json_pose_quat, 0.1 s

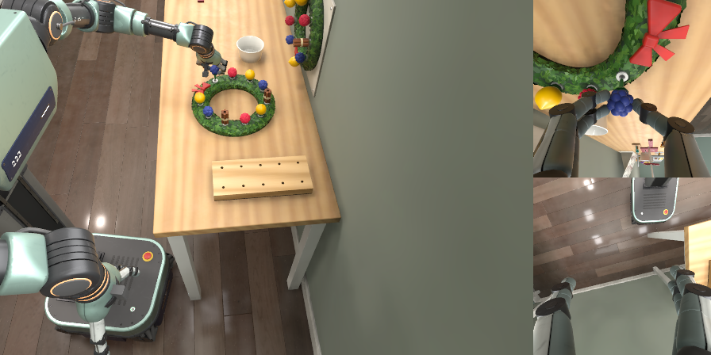R 397 -330 342, 0 0 -100, 0 100 0, 126, tips 0 -75 146, 12 74 147, -12 74 147. L 397 654 100, 4 48 -88, -100 8 -1, 28, tips 0 21 145, 12 -24 146, -12 -24 146. Base. Camera 641 -489 1048, 0 57 -82, 99 8 6
{"right": {"position": [0.397, -0.330, 0.342], "rotation": [0.001, 0.000, -1.000, -0.001], "gripper": 0.126, "thumb": [0.000, -0.075, 0.146], "index": [0.012, 0.074, 0.147], "middle": [-0.012, 0.074, 0.147]}, "left": {"position": [0.397, 0.654, 0.100], "rotation": [0.183, -0.656, 0.713, 0.165], "gripper": 0.028, "thumb": [0.000, 0.021, 0.145], "index": [0.012, -0.024, 0.146], "middle": [-0.012, -0.024, 0.146]}, "base": [0.000, 0.000, 0.000]}

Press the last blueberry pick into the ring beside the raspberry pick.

{"right": {"position": [0.397, -0.331, 0.342]}, "left": {"position": [0.397, 0.653, 0.087], "rotation": [0.184, -0.656, 0.713, 0.165], "gripper": 0.013, "thumb": [0.000, -0.007, 0.131], "index": [0.012, 0.000, 0.138], "middle": [-0.012, 0.000, 0.137]}}
